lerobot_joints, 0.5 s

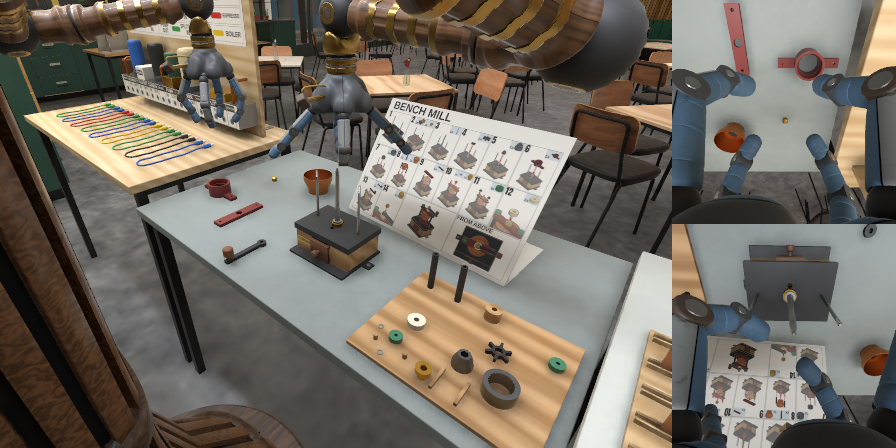R joints 30 72 -95 119 72 -94 44, 519 -1 1036, 1 0 -100, 70 72 1, 47, tips 0 -33 162, 146 0 158, 0 33 163, -146 0 158. L joints 88 70 -92 124 72 -99 -10, 500 461 1048, 0 0 -100, -71 71 0, 88, tips 0 54 179, 54 0 179, 0 -54 179, -53 0 179. Torso joints 459. Base. Camera -72 -517 1343, 64 57 -52, 67 -74 0
{"right_j1.pos": 29.8, "right_j2.pos": 72.4, "right_j3.pos": -94.6, "right_j4.pos": 119.4, "right_j5.pos": 71.8, "right_j6.pos": -94.5, "right_j7.pos": 43.8, "right_grip.pos": 24, "right_thumb_x.pos": 0.0, "right_thumb_y.pos": -32.8, "right_thumb_z.pos": 162.3, "right_index_x.pos": 146.0, "right_index_y.pos": 0.1, "right_index_z.pos": 157.5, "right_middle_x.pos": -0.1, "right_middle_y.pos": 33.4, "right_middle_z.pos": 162.8, "right_ring_x.pos": -145.9, "right_ring_y.pos": 0.0, "right_ring_z.pos": 157.6, "left_j1.pos": 88.1, "left_j2.pos": 69.8, "left_j3.pos": -92.4, "left_j4.pos": 123.8, "left_j5.pos": 71.5, "left_j6.pos": -99.0, "left_j7.pos": -10.5, "left_grip.pos": 45, "left_thumb_x.pos": 0.0, "left_thumb_y.pos": 53.8, "left_thumb_z.pos": 178.8, "left_index_x.pos": 53.5, "left_index_y.pos": 0.0, "left_index_z.pos": 179.0, "left_middle_x.pos": 0.0, "left_middle_y.pos": -54.1, "left_middle_z.pos": 179.2, "left_ring_x.pos": -53.2, "left_ring_y.pos": 0.4, "left_ring_z.pos": 179.0, "t1.pos": 459.4, "forward.pos": 0.0, "left.pos": 0.0, "turn_left.pos": 0.0}

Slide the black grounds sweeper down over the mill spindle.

{"right_j1.pos": 44.0, "right_j2.pos": 73.0, "right_j3.pos": -101.9, "right_j4.pos": 125.6, "right_j5.pos": 69.1, "right_j6.pos": -90.4, "right_j7.pos": 26.3, "right_grip.pos": 24, "right_thumb_x.pos": 0.0, "right_thumb_y.pos": -32.9, "right_thumb_z.pos": 162.3, "right_index_x.pos": 146.1, "right_index_y.pos": 0.1, "right_index_z.pos": 157.9, "right_middle_x.pos": -0.1, "right_middle_y.pos": 33.6, "right_middle_z.pos": 162.7, "right_ring_x.pos": -146.0, "right_ring_y.pos": 0.0, "right_ring_z.pos": 157.5, "left_j1.pos": 88.2, "left_j2.pos": 69.8, "left_j3.pos": -92.4, "left_j4.pos": 123.7, "left_j5.pos": 71.5, "left_j6.pos": -99.0, "left_j7.pos": -10.6, "left_grip.pos": 45, "left_thumb_x.pos": 0.0, "left_thumb_y.pos": 53.9, "left_thumb_z.pos": 178.8, "left_index_x.pos": 53.4, "left_index_y.pos": 0.0, "left_index_z.pos": 179.0, "left_middle_x.pos": 0.0, "left_middle_y.pos": -53.8, "left_middle_z.pos": 179.1, "left_ring_x.pos": -53.5, "left_ring_y.pos": 0.4, "left_ring_z.pos": 179.0, "t1.pos": 459.7, "forward.pos": 0.1, "left.pos": 0.1, "turn_left.pos": 0.0}
